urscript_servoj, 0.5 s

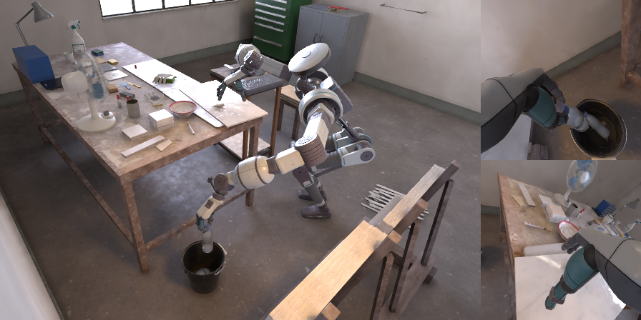R joints 149 19 -73 117 -106 107 -88, 653 114 917, 0 0 -100, 100 0 0, 119, tips 21 -14 152, 30 130 154, 6 130 155. L joints -9 104 22 93 52 -49 93, 734 722 497, 1 0 -100, -58 -81 0, 22, tips 21 -36 153, 30 -79 155, 5 -78 154. Torso joints 110. Camera 555 1843 1731, 2 -81 -59, -100 -5 4
servoj([2.6052, 0.3278, -1.2698, 2.0339, -1.8518, 1.8754, -1.5375]) # right
rq_move(0) # right
set_thumb([0.021, -0.014, 0.152]) # right
set_index([0.030, 0.130, 0.154]) # right
set_middle([0.006, 0.130, 0.155]) # right
servoj([-0.1551, 1.8205, 0.3873, 1.6273, 0.9105, -0.8577, 1.6234]) # left
rq_move(207) # left
set_thumb([0.021, -0.036, 0.153]) # left
set_index([0.030, -0.079, 0.155]) # left
set_middle([0.005, -0.078, 0.154]) # left
set_torso([0.110])

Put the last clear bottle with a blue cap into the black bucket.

servoj([-0.1880, 1.8186, 0.3829, 1.6059, 0.8882, -0.8199, 1.6445]) # left
rq_move(239) # left
set_thumb([0.022, -0.047, 0.150]) # left
set_index([0.030, -0.071, 0.153]) # left
set_middle([0.006, -0.074, 0.153]) # left
